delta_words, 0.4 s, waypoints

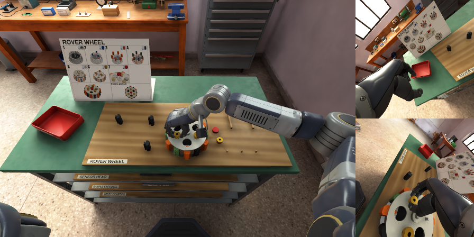R -1 540 341, 0 100 0, -98 0 21, 17, tips 16 31 124, 23 62 124, 6 64 125, -10 42 56, -22 41 51. L -498 334 250, 0 100 0, 0 0 -100, 25, tips 15 -19 125, 15 -75 126, 6 -44 75, -10 -40 66, -21 -39 59. Base. Head 0 52. Camera 637, 0 79 61, 100 0 0

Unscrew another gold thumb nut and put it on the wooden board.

R away 1 tipnear 1 ccw 44 close 15t498520493i499491497m500488495r500500500l500500500 L right 0 open 1t500500500i500500500m500500500r500500500l500500500 B500500500 E500500
